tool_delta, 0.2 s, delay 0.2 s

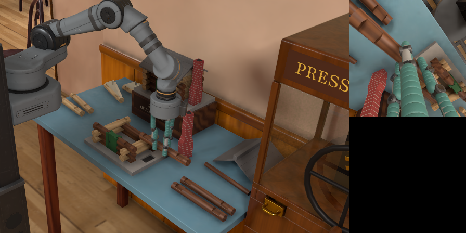R 15 861 1273, 0 100 -1, -69 -1 -73, 39. Base. Camera 997, 3 50 87, 100 -7 0

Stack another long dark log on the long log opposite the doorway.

R397463501500499500490 B500500500
